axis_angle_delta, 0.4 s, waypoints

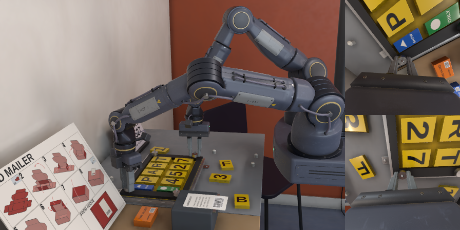R 469 -56 842, 0 0 -100, 100 5 0, 22. L 629 253 842, 0 0 -100, -80 60 0, 22. Base. Camera 202 1341 1413, 23 -93 -28, -97 -23 -4

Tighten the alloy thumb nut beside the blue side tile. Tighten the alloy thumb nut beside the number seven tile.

right position: 0.0 0.1 -0.2; rotation: 0.00 0.00 -1.00 25.1; gripper: 0.0
left position: 0.0 0.1 -0.1; rotation: -0.01 0.00 -1.00 25.0; gripper: 0.0
base: 0.0 0.0 0.0
